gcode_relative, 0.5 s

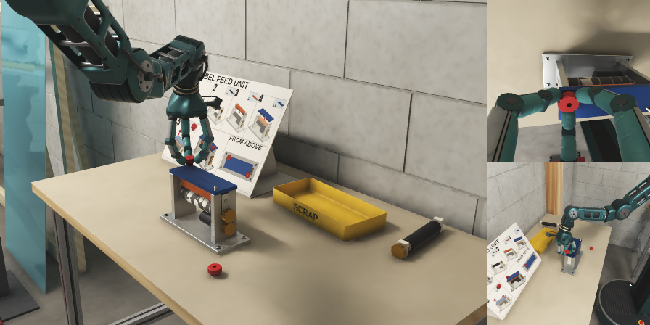R 586 167 150, -14 -15 -98, -65 -73 20, 22, tips 0 -20 152, 16 9 152, -17 10 152. Base. Camera -297 -622 552, 77 55 -33, 58 -81 0

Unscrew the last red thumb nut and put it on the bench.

G91 G1 X-1.0 Y-0.3 Z0.2 A0.0 B0.1 C62.8 S7.5
